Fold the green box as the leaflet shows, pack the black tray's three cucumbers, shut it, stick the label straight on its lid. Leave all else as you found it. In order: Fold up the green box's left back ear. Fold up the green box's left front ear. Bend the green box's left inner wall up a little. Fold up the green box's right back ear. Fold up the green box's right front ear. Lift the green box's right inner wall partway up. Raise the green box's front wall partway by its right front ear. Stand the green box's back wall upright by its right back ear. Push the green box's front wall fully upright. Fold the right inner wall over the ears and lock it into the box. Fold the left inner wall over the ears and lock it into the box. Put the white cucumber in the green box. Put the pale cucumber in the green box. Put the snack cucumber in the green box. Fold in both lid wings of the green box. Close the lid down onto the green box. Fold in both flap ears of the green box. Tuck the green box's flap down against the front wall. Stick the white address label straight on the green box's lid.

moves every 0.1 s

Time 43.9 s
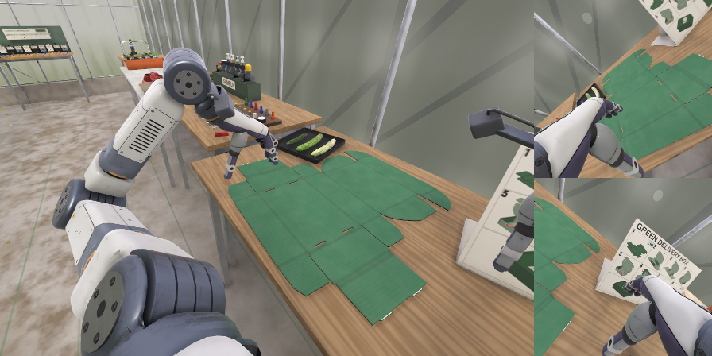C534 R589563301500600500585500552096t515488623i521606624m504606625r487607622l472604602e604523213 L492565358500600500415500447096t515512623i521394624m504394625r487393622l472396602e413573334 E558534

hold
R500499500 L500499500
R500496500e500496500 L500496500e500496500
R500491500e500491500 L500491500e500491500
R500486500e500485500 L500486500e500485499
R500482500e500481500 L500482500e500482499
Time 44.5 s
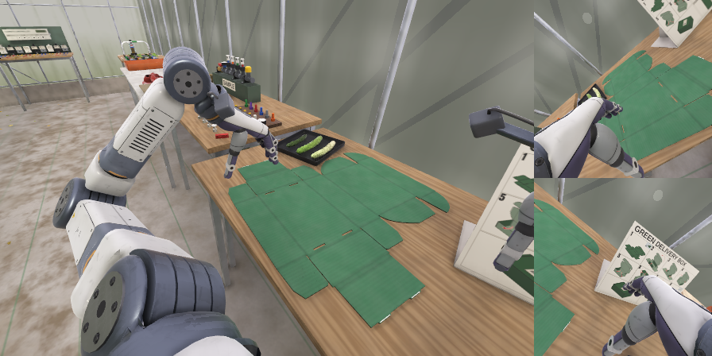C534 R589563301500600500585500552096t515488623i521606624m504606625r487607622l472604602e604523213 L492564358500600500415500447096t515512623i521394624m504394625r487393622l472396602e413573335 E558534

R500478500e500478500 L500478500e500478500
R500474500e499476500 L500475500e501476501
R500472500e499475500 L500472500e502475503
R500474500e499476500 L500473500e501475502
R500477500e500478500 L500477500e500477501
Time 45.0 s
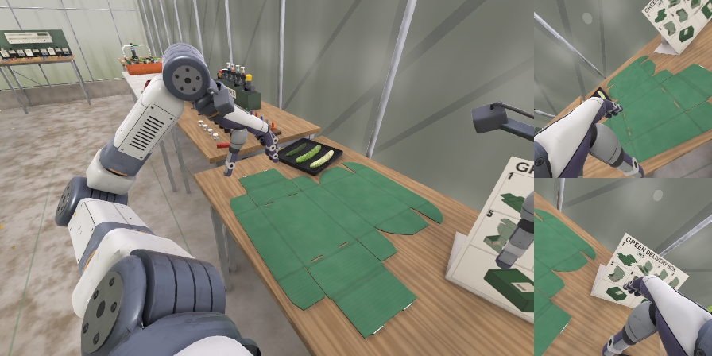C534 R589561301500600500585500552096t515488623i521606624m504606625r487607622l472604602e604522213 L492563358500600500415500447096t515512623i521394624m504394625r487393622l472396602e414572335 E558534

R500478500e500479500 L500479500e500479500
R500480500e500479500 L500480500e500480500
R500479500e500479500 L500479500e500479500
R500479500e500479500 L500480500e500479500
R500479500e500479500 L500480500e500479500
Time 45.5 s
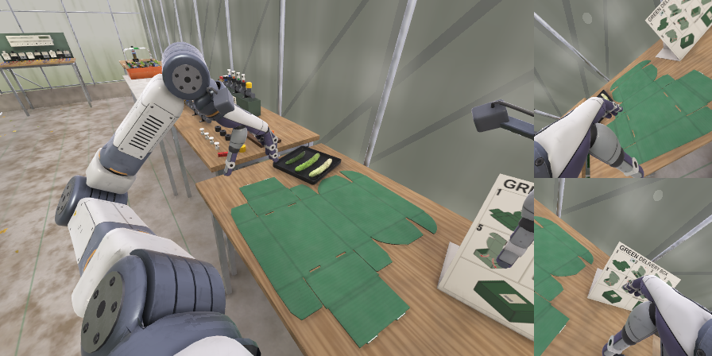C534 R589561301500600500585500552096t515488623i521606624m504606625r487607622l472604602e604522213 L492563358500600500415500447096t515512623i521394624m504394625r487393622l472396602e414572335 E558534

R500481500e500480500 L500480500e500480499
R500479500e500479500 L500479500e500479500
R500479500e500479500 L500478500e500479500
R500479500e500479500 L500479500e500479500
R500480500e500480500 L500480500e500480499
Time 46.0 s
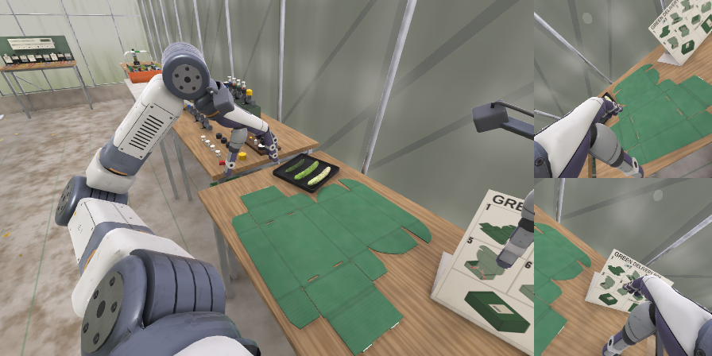C534 R589561301500600500585500552096t515488623i521606624m504606625r487607622l472604602e604522213 L492563358500600500415500447096t515512623i521394624m504394625r487393622l472396602e414572335 E558534

R500479500e500479500 L500479500e500479500
R500480500e500479500 L500479500e500479500
R500479500e500479500 L500479500e500479500
R500478500e500479500 L500479500e500479500
R500478500e500479500 L500479500e500479500
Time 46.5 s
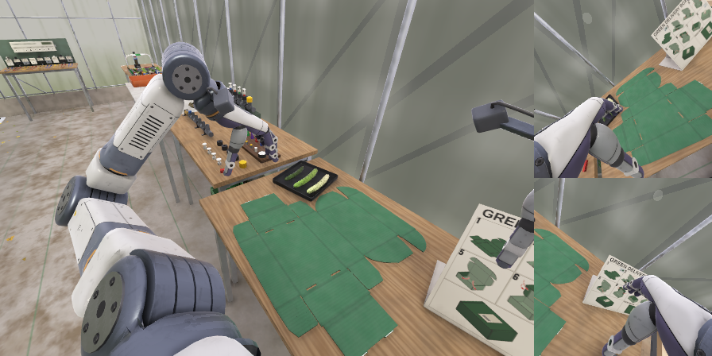C534 R589561301500600500585500552096t515488623i521606624m504606625r487607622l472604602e604522213 L492563358500600500415500447096t515512623i521394624m504394625r487393622l472396602e414572335 E558534

R500480500e500479500 L500479500e500479500
R500481500e500479500 L500480500e499480499
R500479500e500479500 L500479500e500479500
R500479500e500480500 L500480500e500480500
R500480500e500480500 L500480500e500480500
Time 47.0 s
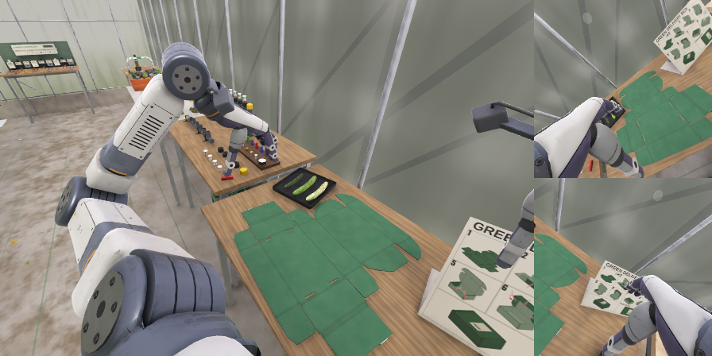C534 R589561301500600500585500552096t515488623i521606624m504606625r487607622l472604602e604522213 L492563358500600500415500447096t515512623i521394624m504394625r487393622l472396602e414572335 E558534

R500480500e500480500 L500480500e500480500
R500482500e500481500 L500482500e499481499
R500485500e501483500 L500485500e498483497
R500490500e501486500 L500490500e498487496
R500494500 L500495500e499493498
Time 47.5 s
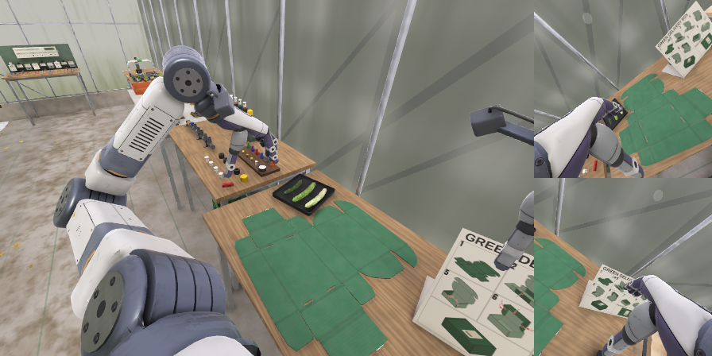C534 R589563301500600500585500553096t515488623i521606624m504606625r487607622l472604602e604523213 L492564358500600500415500447096t515512623i521394624m504394625r487393622l472396602e413573335 E558534

Le501498500
hold
hold
hold
hold
B500502500
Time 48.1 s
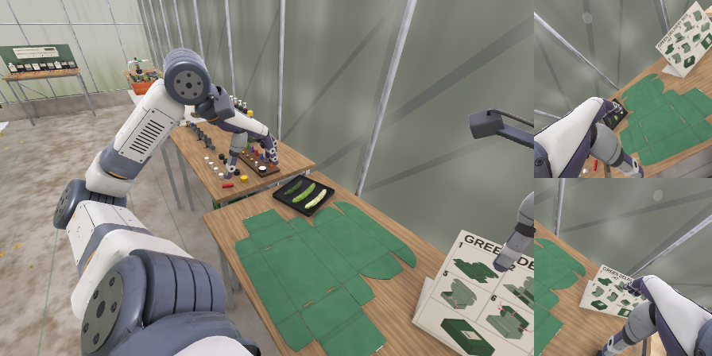C534 R589563301500600500585500552096t515488623i521606624m504606625r487607622l472604602e604523213 L492565358500600500415500447096t515512623i521394624m504394625r487393622l472396602e413573334 E558534

R500500500 B500509499
B500518499
B500528498
B500536497
B500544496
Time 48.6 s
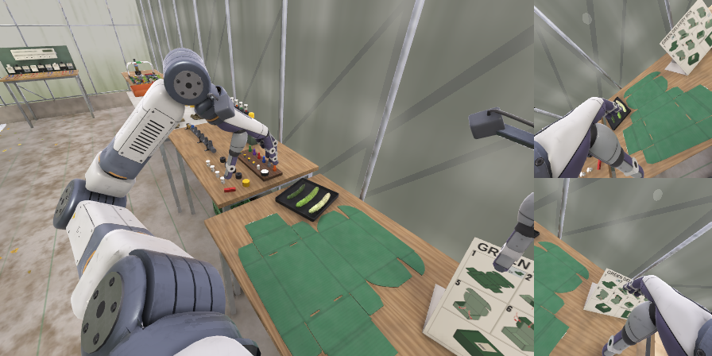C534 R589563301500600500585500552096t515488623i521606624m504606625r487607622l472604602e604523214 L492564358500600500415500447096t515512623i521394624m504394625r487393622l472396602e413574335 E557534

B499550496
B499556496
B499561496
B499564495
B499567495
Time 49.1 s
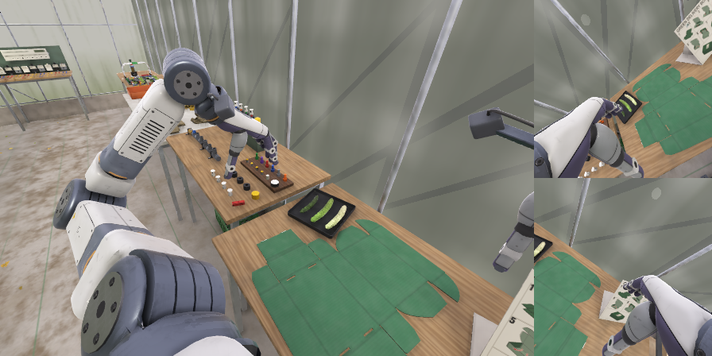C534 R589563301500600500585500552096t515488623i521606624m504606625r487607622l472604602e604523213 L492564358500600500415500447096t515512623i521394624m504394625r487393622l472396602e413574335 E557534

B498569495
B498570495
B498568495
B497565495
B497562495
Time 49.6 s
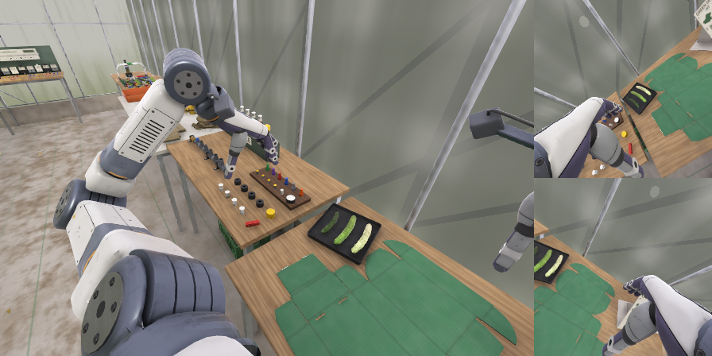C534 R589563301500600500585500552096t515488623i521606624m504606625r487607622l472604602e604523213 L492565358500600500415500447096t515512623i521394624m504394625r487393622l472396602e413573334 E558534

B498558495
B498553496
B497545497
B497539497
B498531497
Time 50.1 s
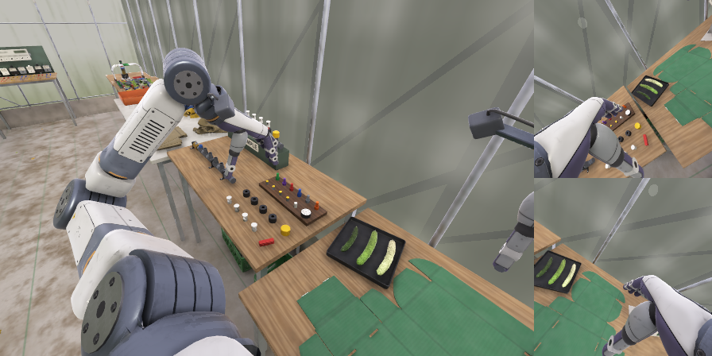C534 R589563301500600500585500552096t515488623i521606624m504606625r487607622l472604602e605523212 L492565358500600500415500447096t515512623i521394624m504394625r487393622l472396602e414573334 E558534

B499522498
B500513499
B500505500
hold
hold
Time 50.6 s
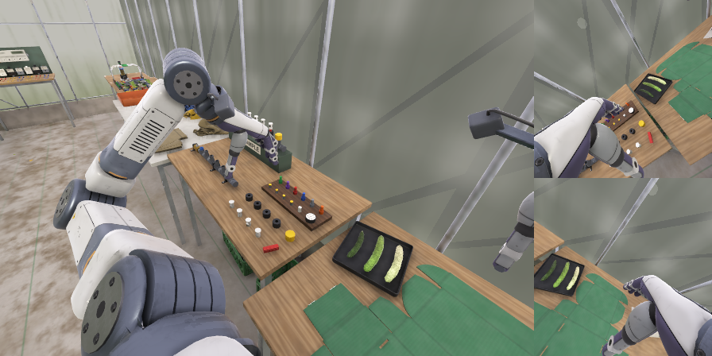C534 R589563301500600500585500552096t515488623i521606624m504606625r487607622l472604602e604523213 L492565358500600500415500447096t515512623i521394624m504394625r487393622l472396602e413573334 E558534

hold
hold
hold
hold
hold
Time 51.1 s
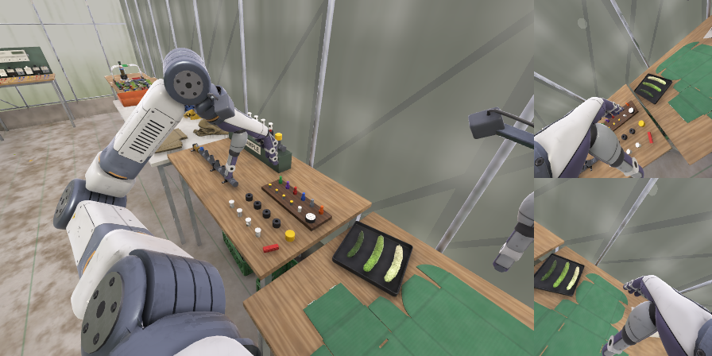C534 R589563301500600500585500552096t515488623i521606624m504606625r487607622l472604602e604523213 L492565358500600500415500447096t515512623i521394624m504394625r487393622l472396602e413573334 E558534

hold
E491503
E468510
E436521
E403531
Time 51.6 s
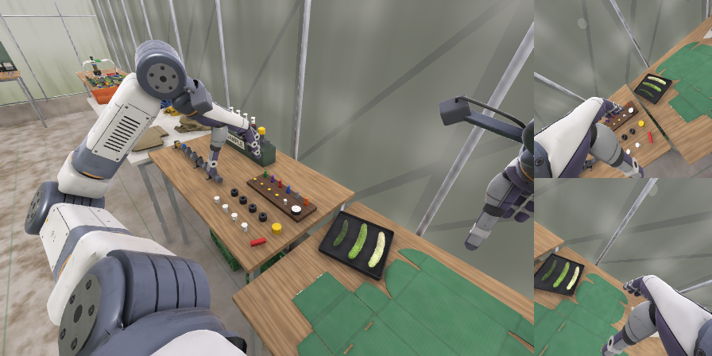C536 R580562312500600500579500562096t515488623i521606624m504606625r487607622l472604602e605522225 L477564357500600500422500438096t515512623i521394624m504394625r487393622l472396602e401573324 E551536

E377539
E364544
E365544
E379539
E407530
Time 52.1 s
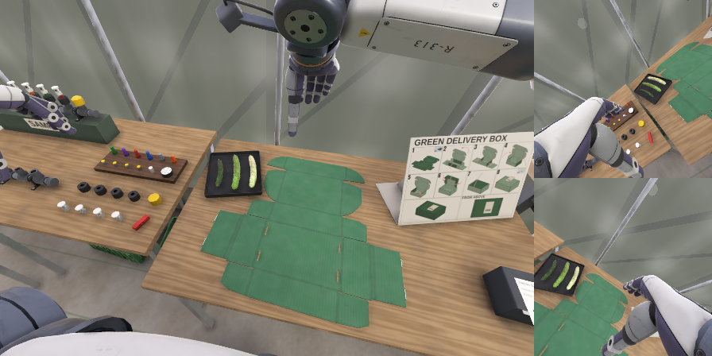C549 R508557347500600500521500598096t515488623i521606624m504606625r487607622l472604602e581517296 L399559316500600500479500402096t515512623i521394624m504394625r487393622l472396602e361568243 E512549

E442518
hold
hold
hold
hold
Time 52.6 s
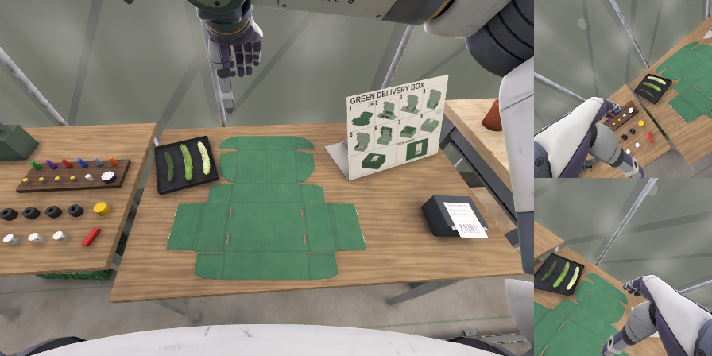C552 R484556347500600500501500600096t515488623i521606624m504606625r487607622l472604602e566516313 L383558295500600500499500400096t515512623i521394624m504394625r487393622l472396602e361566216 E500553

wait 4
L500502501
L499503502500501499500
L499505504500502498500e501505502
L499507506500502497500e501508504
L499509507500503497500e501510504
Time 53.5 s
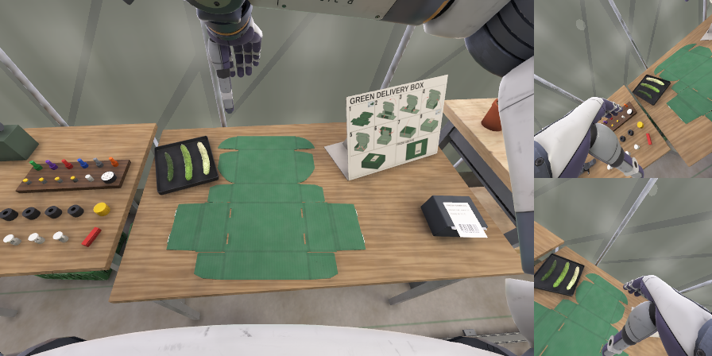C552 R484556347500600500501500600096t515488623i521606624m504606625r487607622l472604602e566516313 L383560297502600500497500400096t515512623i521394624m504394625r487393622l472396602e362568217 E500553

L499511508500504496500e501511504
L499513510501504496500e502513505
L500515512501504495500e503514506
L502516514501505495500e503515507
L503518516501507495500e504517511
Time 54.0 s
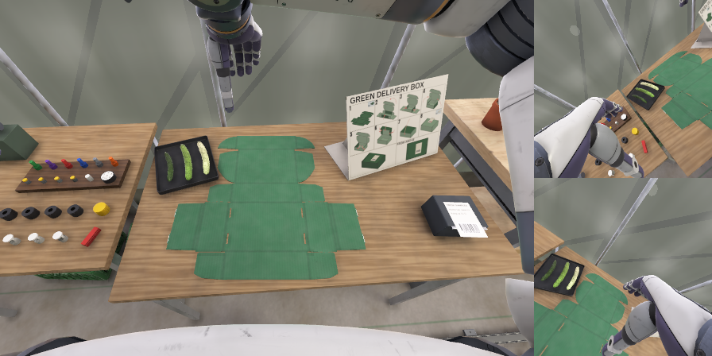C552 R484556347500600500501500600096t515488623i521606624m504606625r487607622l472604602e566516313 L384566302510599500489501401096t515512623i521394624m504394625r487393622l472396602e363574220 E500553

L505520518501508494500e504518512
L508521521502508494500e505518514
L510522523502508494500e505519516
L513522524502509494500e506519518
L516523526502511494500e506519520
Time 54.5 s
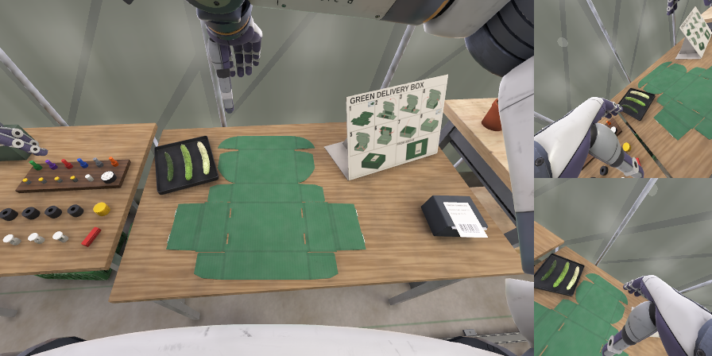C552 R484556347500600500501500600096t515488623i521606624m504606625r487607622l472604602e566516313 L389577313521598500475506403096t515512623i521394624m504394625r487393622l472396602e365584228 E500553

L520522528503511495500e507517523
L524522529503512496500e507517525
L528521530504512496500e508515527
L530520530504513497500e508514528
L533519530504513497500e509512530
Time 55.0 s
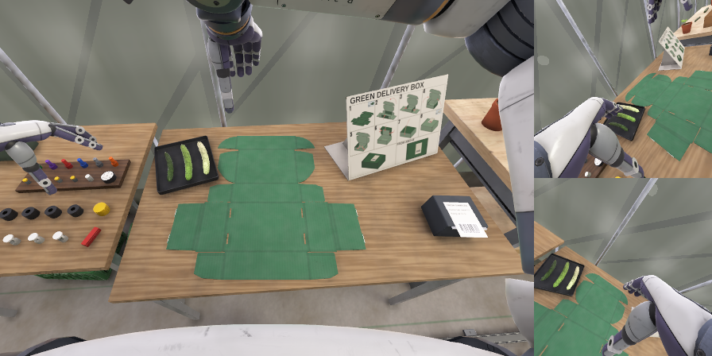C552 R484556347500600500501500600096t515488623i521606624m504606625r487607622l472604602e566516313 L402588328528596500455513412096t515512623i521394624m504394625r487393622l472396602e369591241 E500553

L536517530504514498500e509509531
L537516529504514499500
L538514527504513501500
L539513525504513501500e510503530
L539511523505513502500e509500529
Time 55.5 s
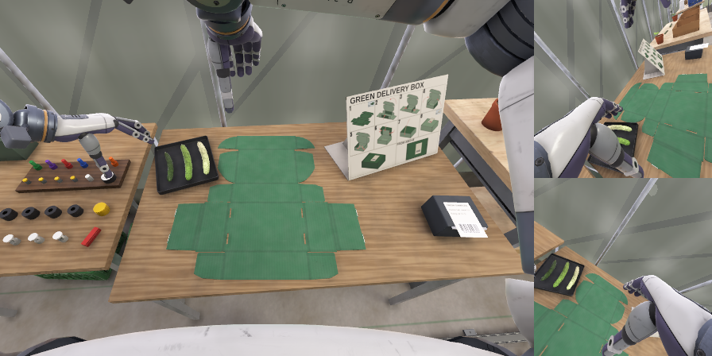C552 R484556347500600500501500600096t515488623i521606624m504606625r487607622l472604602e566516313 L421596342528596499435518426096t515512623i521394624m504394625r487393622l472396602e374594258 E500553

L537510521505513502500e508497528
L535509519505512503500e508496527
L533509517505511504500e508494526
L530508515504510504500e507493524
L527506512504510504500e507492522
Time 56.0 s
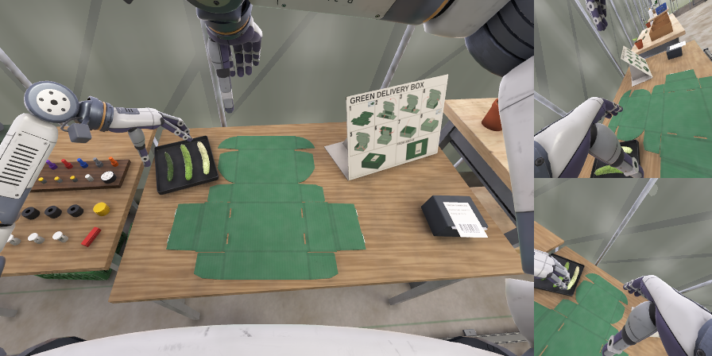C552 R484556347500600500501500600096t515488623i521606624m504606625r487607622l472604602e566516313 L439601352522597501420519444096t515512623i521394624m504394625r487393622l472396602e378591272 E500553

L525505511504509504500e506492519
L521505510504508504500e505492516
L517505508503507504500e504492514
L514504506503506504500e504493512
L512503505503504503500e503494510
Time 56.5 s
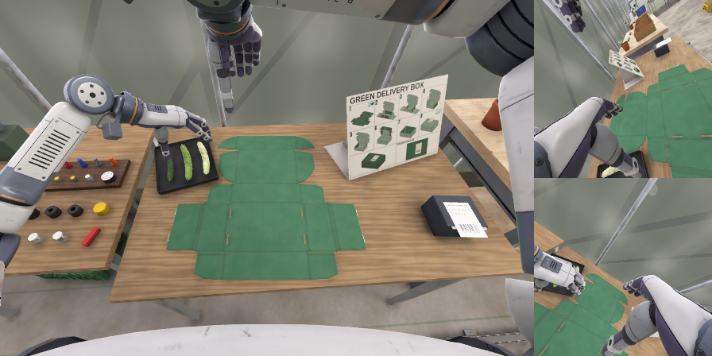C552 R484556347500600500501500600096t515488623i521606624m504606625r487607622l472604602e566516313 L449604357515599504411515457096t515512623i521394624m504394625r487393622l472396602e381587280 E500553

L509503504502503502500e503496507
L505502503501502502500e502497505
L503500501e501498503
L501500500
hold
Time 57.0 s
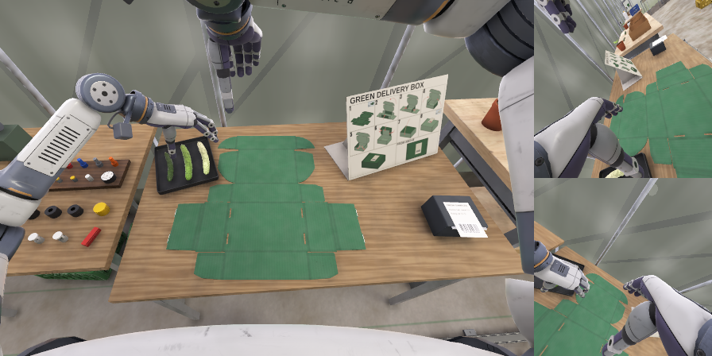C552 R484556347500600500501500600096t515488623i521606624m504606625r487607622l472604602e566516313 L452604358513599505409514460096t515512623i521394624m504394625r487393622l472396602e382586283 E500553

hold
L500500500500501500500
R499501499499500501500
R497505496497499503500 L500500500
R494509492494498505500
R491513487490498508500e505510503
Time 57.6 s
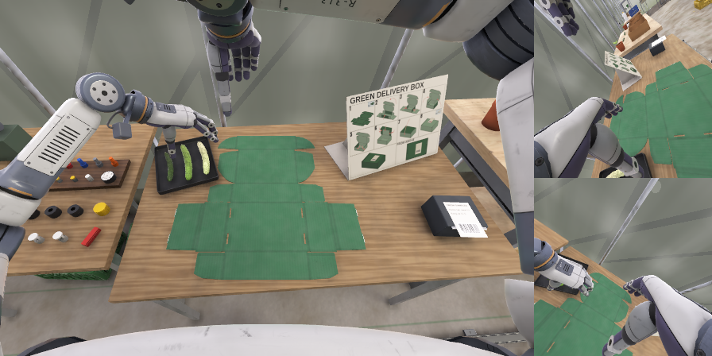C552 R482558346496600496500504600096t515488623i521606624m504606625r487607622l472604602e567518313 L452604358513599505409514461096t515512623i521394624m504394625r487393622l472396602e382586283 E500553

R489516482486497511500e508512503
R486518477483497514500e510516504
R484518472479497517500e511521505
R481515467476498519500e513525505
R480510462473499522500e514531505
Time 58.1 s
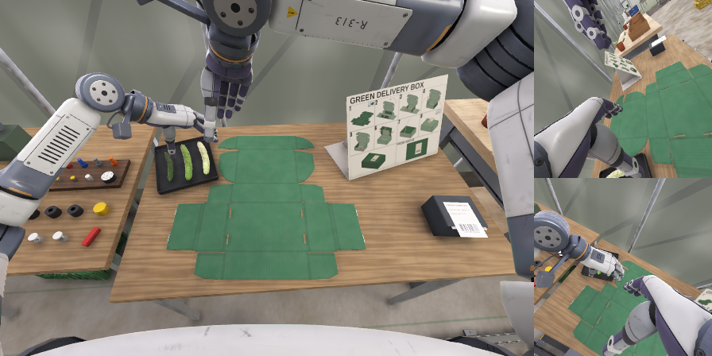C552 R473566332472589464490534593096t515488623i521606624m504606625r487607622l472604602e572527315 L451604358513599505409514461096t515512623i521394624m504394625r487393622l472396602e382586283 E500553

R480503459469500524500e515534504
R481495458465502526500e518537502
R484486461462504528500e521537499
R488477466459507529500e520541497
R492467474456509529500e523543494
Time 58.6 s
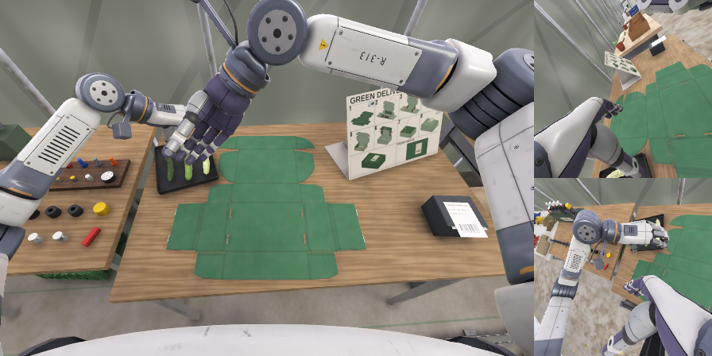C552 R463560310438532428468573560096t515488623i521606624m504606625r487607622l472604602e581545316 L451604358513599505409514461096t515512623i521394624m504394625r487393622l472396602e382586283 E500553

R498461485453511528500e522546491
R505457499450514527500e524547487
R513459514447515525500e522546484
R521464529444517524500e524544480
R527471543441519522500e523542477
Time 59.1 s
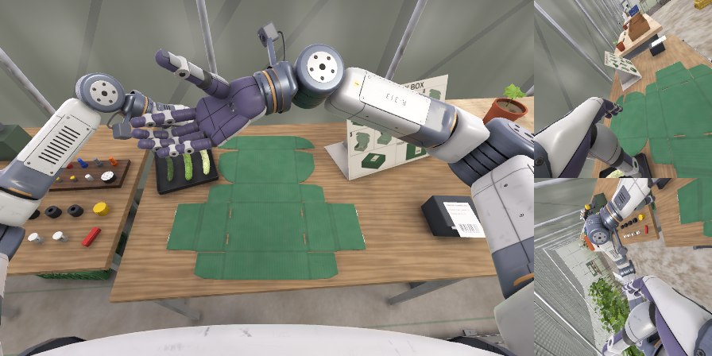C552 R466536313429443459437578501096t515488623i521606624m504606625r487607622l472604602e592567309 L451604358513599505409514461096t515512623i521394624m504394625r487393622l472396602e382586283 E500553

R532477556438520520500e520537477
R535483564436519519500e514529480
R537494566436517518500
R539508562437515517500
R541524555437514517500
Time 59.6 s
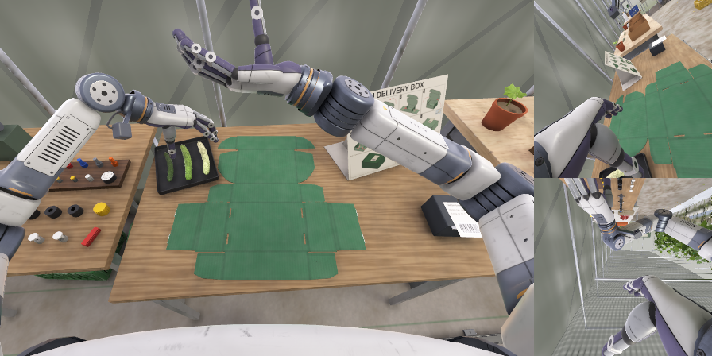C552 R485530347455433559411527463096t515488623i521606624m504606625r487607622l472604602e601581299 L451604358513599505409514461096t515512623i521394624m504394625r487393622l472396602e382586283 E500553

R541537545439512517500
R539548535440512516500
R537556523442512515500e509517482
R533559510445511514500e507517482
R530561499447511513500e507515483
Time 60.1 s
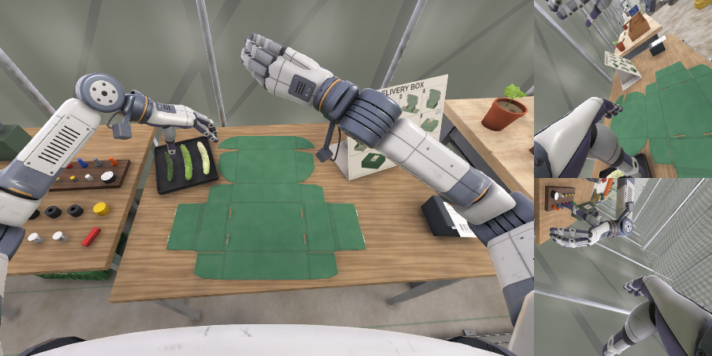C552 R506558364482515597406468487096t515488623i521606624m504606625r487607622l472604602e606589290 L451604358513599505409514461096t515512623i521394624m504394625r487393622l472396602e382586283 E500553

R528558490451512510500e507510485
R525555482454511508500e507509486
R522551476457511507500e506508486
R520545472461510505500e505507488
R518538470465510503500e505505489
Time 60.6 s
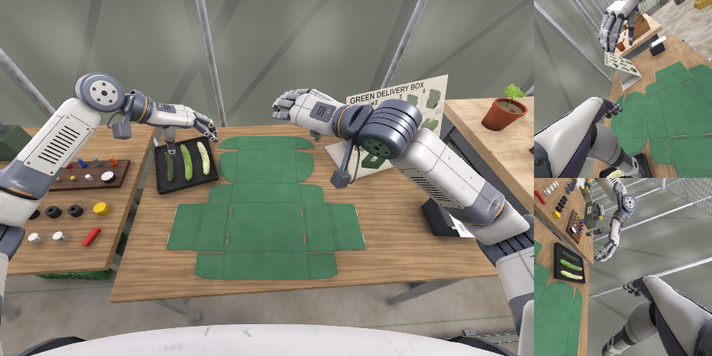C552 R519588353490579560415462536096t515488623i521606624m504606625r487607622l472604602e609594282 L451604358513599505409514461096t515512623i521394624m504394625r487393622l472396602e382586283 E500553

R517533468468509502500e505505490
R515527470472508501500e504504491
R513522472476507500500e503503493
R511517475480505499500e502502494
R509513479484504499500e502502495
